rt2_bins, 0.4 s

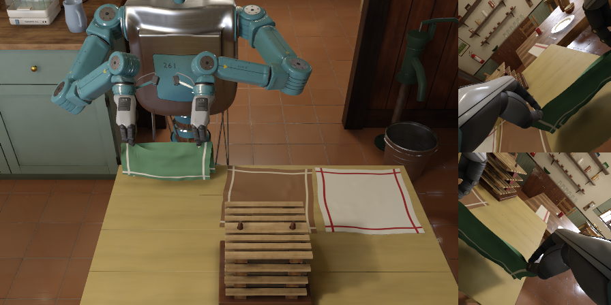R 532 -119 950, 0 0 -100, 100 -1 0, 0, tips 14 40 123, 17 52 124, 7 45 63. L 534 78 950, 0 0 -100, -100 0 0, 0, tips 15 -39 123, 17 -53 124, 7 -45 63. Base. Camera 1622 161 1779, -78 0 -62, 0 100 0

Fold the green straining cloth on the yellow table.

0 99 128 126 127 129 130 255 128 128 128 128 128 128 128 128 128 99 128 124 128 128 128 255 128 128 128 128 128 128 128 128 128 128 128 128
